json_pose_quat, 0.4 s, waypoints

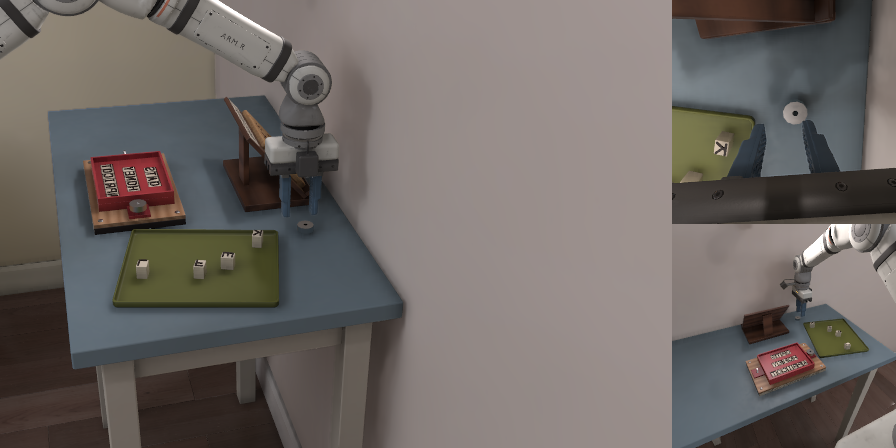R 716 -22 913, -1 0 -100, 100 -2 -1, 36. Base. Camera 368 -1226 1596, 28 82 -49, 95 -30 5
{"arm": {"position": [0.716, -0.022, 0.913], "rotation": [0.005, -0.715, -0.699, 0.003], "gripper": 0.036}, "base": [0.000, 0.000, 0.000]}

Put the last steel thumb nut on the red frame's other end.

{"arm": {"position": [0.727, -0.020, 0.897], "rotation": [0.001, -0.716, -0.698, 0.000]}}
